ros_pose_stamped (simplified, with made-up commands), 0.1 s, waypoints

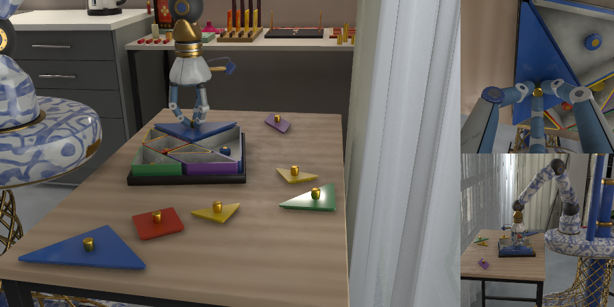R 402 187 69, -1 1 -100, -17 -99 0, 10, tips 0 -12 146, 12 7 146, -11 6 146. Base. Camera 698 -759 409, -20 90 -40, 98 20 -3
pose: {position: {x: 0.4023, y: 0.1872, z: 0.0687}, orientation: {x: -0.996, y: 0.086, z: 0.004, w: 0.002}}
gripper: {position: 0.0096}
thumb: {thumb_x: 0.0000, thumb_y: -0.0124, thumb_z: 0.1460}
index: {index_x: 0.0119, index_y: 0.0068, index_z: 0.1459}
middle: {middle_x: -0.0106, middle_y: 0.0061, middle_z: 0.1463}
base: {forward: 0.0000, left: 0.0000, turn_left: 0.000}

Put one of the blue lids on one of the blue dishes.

pose: {position: {x: 0.4024, y: 0.1874, z: 0.0631}, orientation: {x: -0.996, y: 0.086, z: 0.003, w: 0.003}}
gripper: {position: 0.0000}
thumb: {thumb_x: 0.0000, thumb_y: -0.0010, thumb_z: 0.1400}
index: {index_x: -0.0023, index_y: -0.0015, index_z: 0.1375}
middle: {middle_x: 0.0053, middle_y: -0.0034, middle_z: 0.1362}
base: {forward: 0.0003, left: 0.0001, turn_left: 0.000}
